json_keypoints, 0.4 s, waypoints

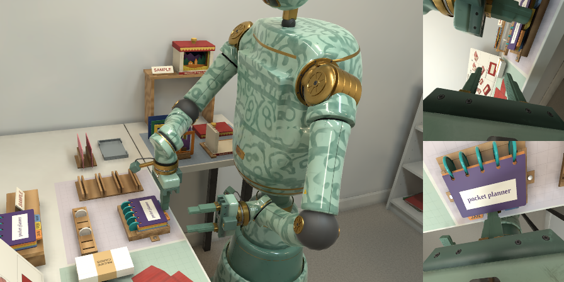R 387 30 843, 0 0 -100, 8 -100 0, 0. L 341 152 874, 100 -4 0, 0 -1 -100, 50. Base. Camera 628 980 1546, -33 -83 -44, -94 33 8
{"right": {"points": [386.6, 30.4, 963.3, 385.8, 40.2, 843.3, 387.4, 20.3, 843.3]}, "left": {"points": [221.6, 156.9, 873.4, 341.6, 151.5, 838.5, 341.4, 152.2, 908.8]}, "base": [0.0, 0.0, 0.000]}

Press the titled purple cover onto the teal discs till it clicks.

{"right": {"points": [389.3, 30.8, 964.1, 388.4, 40.7, 844.1, 390.0, 20.8, 844.1]}, "left": {"points": [221.5, 156.8, 873.3, 341.5, 151.3, 838.5, 341.4, 152.1, 908.7]}, "base": [0.0, 0.0, -0.001]}
